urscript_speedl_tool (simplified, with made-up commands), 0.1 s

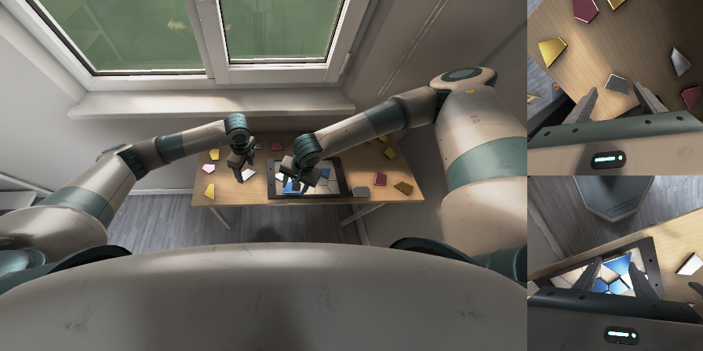R 120 646 283, 1 100 1, -89 0 46, 64. L -77 655 365, 0 100 0, 41 0 91, 85. Base. Camera 699, 0 88 47, 100 0 0

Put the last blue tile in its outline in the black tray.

right: speedl(in_tool([-0.011, -0.001, 0.010, 0.00, 0.00, 0.00]), a=5)
right: rq_move(147)
left: speedl(in_tool([0.000, 0.000, 0.000, 0.00, 0.00, 0.00]), a=5)
left: rq_move(87)
set_base([0.000, 0.000, 0.00])
